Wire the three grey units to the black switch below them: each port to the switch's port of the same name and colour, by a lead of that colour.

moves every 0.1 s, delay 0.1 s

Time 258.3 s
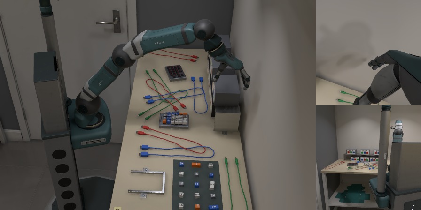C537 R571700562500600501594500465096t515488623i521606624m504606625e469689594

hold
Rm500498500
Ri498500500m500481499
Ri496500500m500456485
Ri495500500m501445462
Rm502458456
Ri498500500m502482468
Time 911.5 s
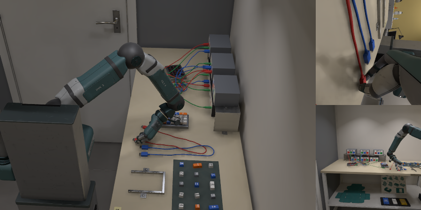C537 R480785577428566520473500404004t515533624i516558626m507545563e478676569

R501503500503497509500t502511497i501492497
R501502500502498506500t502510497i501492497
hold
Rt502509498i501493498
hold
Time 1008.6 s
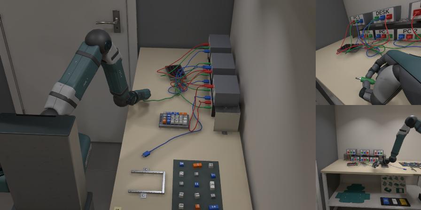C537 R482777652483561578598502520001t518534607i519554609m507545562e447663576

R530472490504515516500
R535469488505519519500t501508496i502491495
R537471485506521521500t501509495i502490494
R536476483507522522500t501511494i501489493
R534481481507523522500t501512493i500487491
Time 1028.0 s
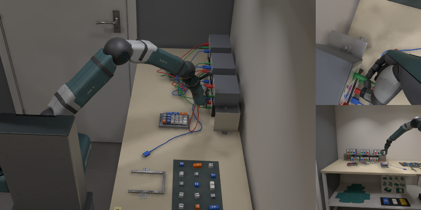C537 R559755616550549571496584445000t516535606i519554608m506543568e467662554

R505500501m500500497
R507500502m500500497
R507500502
R508500502
R508500502501501500500t505524482i506477480m500501499
hold
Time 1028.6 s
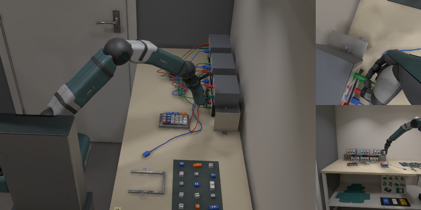C537 R560755616550549571496583445000t516535606i519555608m506544564e468662554

hold
R509500502500500500500
R510499502
R511499502
R512500502
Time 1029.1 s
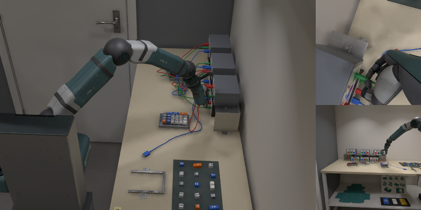C537 R560755616550549571495584445000t515536605i519555609m506544563e468663554

R511500502
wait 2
R512500503
R513500503
R514500503
R515500503
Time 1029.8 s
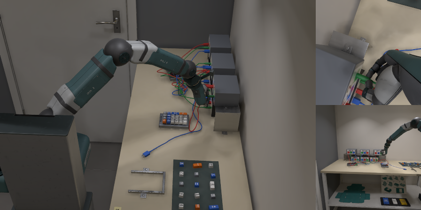C537 R561755616550550571495583445000t513537605i519556609m506544563e468663555

hold
hold
R510500502t508521487i506477481m500501499
R505500501t508517489i505480484
R500500500t507514492i504483487
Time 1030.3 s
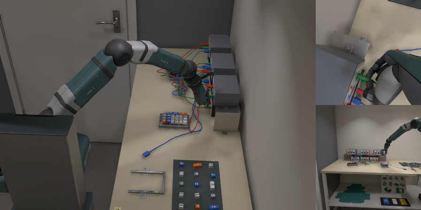C537 R561755616550550571495583445000t512537604i518556609m506545563e468663555

R496500499t507512493i504485489
Rt506511494i503486490
R498500499t505511494i503488492
R498499500500499500500t505510494
Ri502489492
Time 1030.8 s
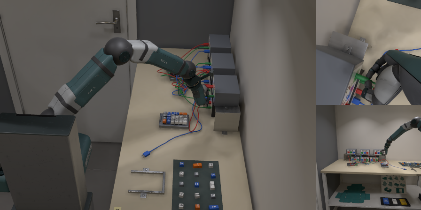C537 R560755615551549571495584446000t514536606i519555609m506545562e467662554

Rt504510494i503490493
Rt502507496i501492495
Rt500503499i500497498
Rt499499500i500501500
R500500499t499497500i500503500
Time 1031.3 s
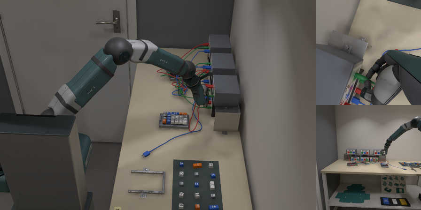C537 R560755616550549571496584445000t516535606i519555608m506545562e467662554

Rt499495500i499505500
R501500499t500490500i498513499m500499505
Rt502494500i499510499m500499506
Rt502497500i499506499m500500506
Rm500500506
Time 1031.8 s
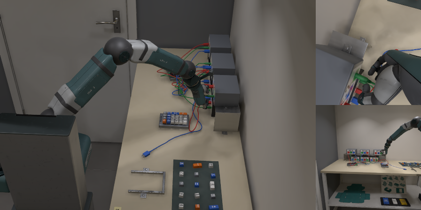C537 R560755616550549571496584445014t516526606i517567608m506544567e467662554

Ri500499500m500500505
R499499499m500499505
R496497493500501500500
R493495487
R488492480500502500500
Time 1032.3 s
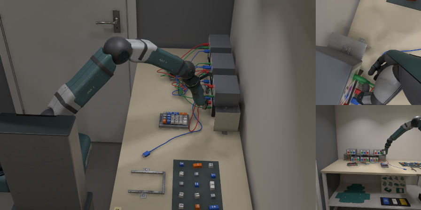C537 R559754614551549571495584446013t517527606i517567607m506544574e467661554

R485491476500502500500
R486491478500502500500
R490493482500502500500
R495496490
hold
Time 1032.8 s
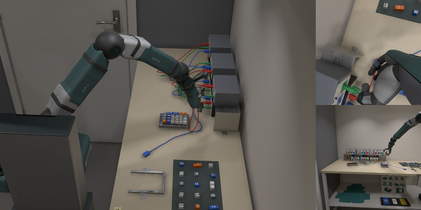C537 R553750603553548569494584446013t517527606i517567607m506544574e460652547

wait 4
R499501500
hold
hold
hold
R494501496497499504500
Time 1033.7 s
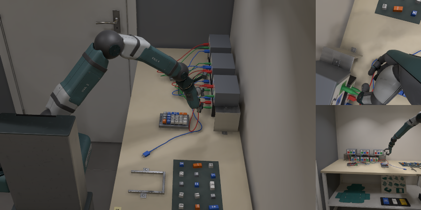C537 R553750603553549569494584446013t517527606i517567607m506544574e460652547

R488502491493497509500
R480503484490495513500
R474505479487494517500
R467506474485493523500
R462508470483492527500
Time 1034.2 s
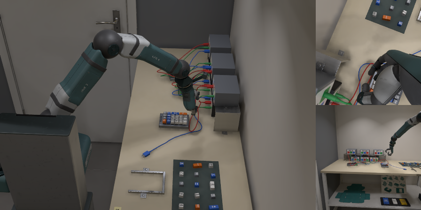C537 R543752596536568563482572433013t517527606i517566607m506544574e460651546

R460511468483491529500
R460514468485490531500
R460518468486491532500
R460521468487492532500
R460523468489492533500
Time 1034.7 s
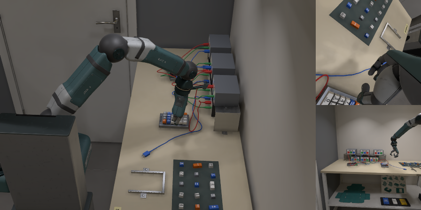C537 R522759581491588546466541415013t517527606i517566607m506544574e465655547

R461523469491493532500
R465522472493495530500
R469519476494497526500
R476515482496498520500
R482511488497499515500
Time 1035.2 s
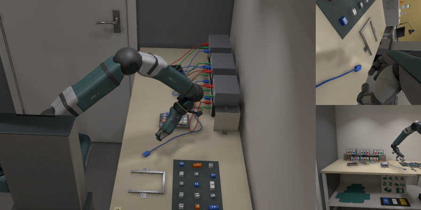C537 R502769565442576530462508408013t517527606i517566607m506544574e477669548

R491506493499499508500
R497502498
hold
hold
Rt501500502i500501503
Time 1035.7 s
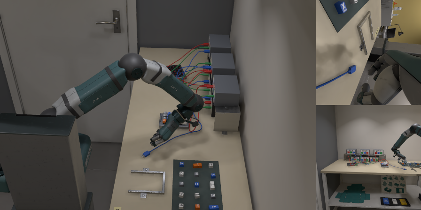C537 R497772562432568528463501407013t517527606i517566607m506544574e479674548

Rt501494509i498509511
Rt500480517i497523517
Rt499469516i498531513
Rt500468508i500525505
Rt498480501i501516499
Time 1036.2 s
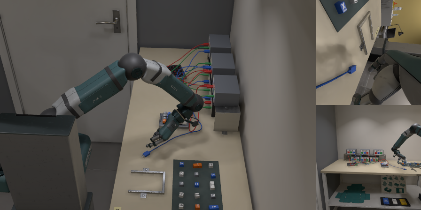C537 R497772562432568528463501407059t517497625i514599625m506544574e479674548

Rt498491498
hold
hold
hold
R500508500
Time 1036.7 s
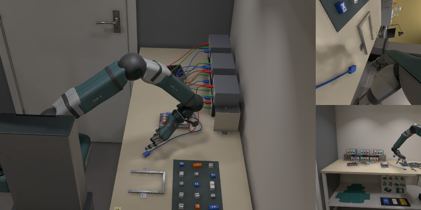C537 R497772562432568528463501407071t515488623i515606624m506544574e479674548

R501516501
R502522502
R502522502
R501519501
R500515500500500500500
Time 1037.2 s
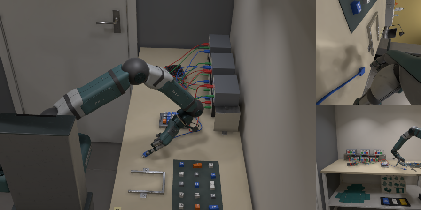C537 R498780563432568528463501407071t515488623i515606624m506544574e482680549

R500513500
R500512500
R500508500
hold
hold
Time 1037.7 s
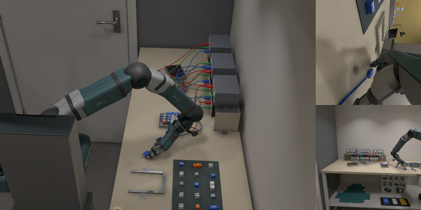C537 R498786563432568527463501407072t515488623i515606624m506544574e484684550

R500501500
R500502500
Ri501500500
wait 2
R495500502500499500500
R491500506500497500500t502499500i502499501
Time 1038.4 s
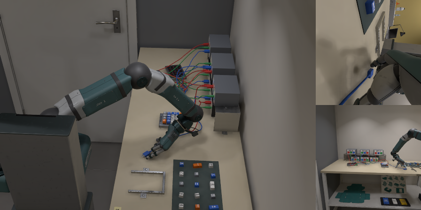C537 R497786563432568527464501407072t514488623i515607623m506544574e483684551

R489500510500496500500
R489500512500496500500
R490501512500495500500i501497501
R491501512500495500500
R492501512500496500500
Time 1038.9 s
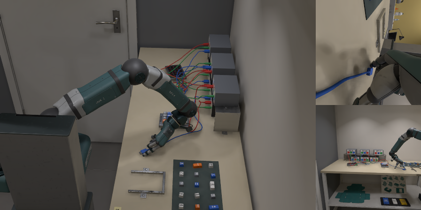C537 R492786568430568522470501405072t516487623i516605624m506544574e481683555

R493501511500496500500t501501500
R496501507t500501500
Ri500502499
Rt502500500
R500501499501500500500i501503499
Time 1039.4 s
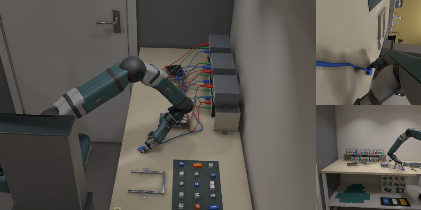C537 R490786572429568519474500403070t515488623i515603625m506544574e479683559

Ri501504499
Rt501501500
Rt500501500i501504499
hold
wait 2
Rt501501499
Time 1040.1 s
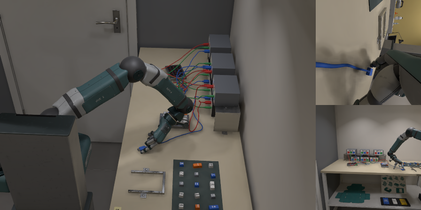C537 R490786572429568519475501403072t515488623i515606624m506544574e479683558

Rt501502500
Rt501504500
Ri501503499
Rt502503501
Rt503503501
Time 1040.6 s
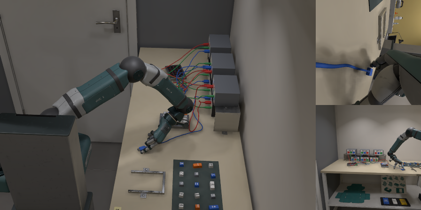C537 R490786571429568519475501403069t515491622i515606623m506544574e479683558

hold
Ri501500500
hold
Ri500499500
hold
Ri500499501
Rt501506503i500493503
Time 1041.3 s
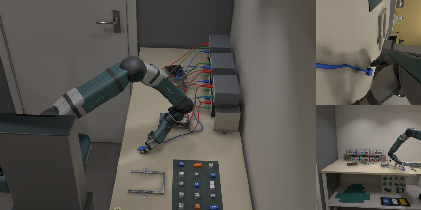C537 R490786571429568519475501403069t515491623i515607623m506544574e479683558

R499500500t500519503i500480503
R497499500t500517501i500482502
R496500500t501510500i501487501
R496501501500499500500t501506499i501490500
R496501501t501511500i501489500
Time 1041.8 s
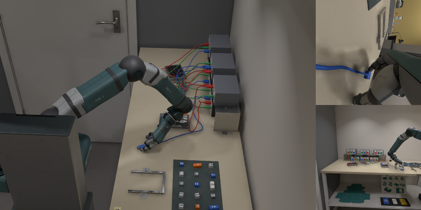C537 R489786571429568519475501403045t515507625i514590625m506544574e478682558

R496501501500499500500i501489500
R497501501t501499500i501494500
R497501501t502514498i502484499m500500499
R497501501500499500500t504535490i504465491m500500497
R497501501t506552478i507450478
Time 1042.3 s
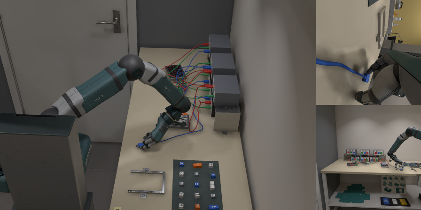C537 R487785572429568518476500403025t514519624i515575625m506544574e478682559

R498501501t505538482i506462481m500500497
R497500501500499500500t503527489i504475489m500500497
R497501502t502521492i502481492m500500497
R497501502t502516495i502486496m500500497
R498501501500499500500t502510498i502491498m500500497
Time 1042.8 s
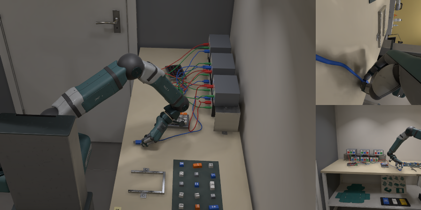C537 R486786573428568517478500403000t515537621i516559622m506544569e477681560

R497501501t501503500i500497500m500500497
R497502502t500496502i499504502m500500497
R497502502500499500500t500495502m500501498
R497501502m500500502
R497501502500499500500t500499501m500500504
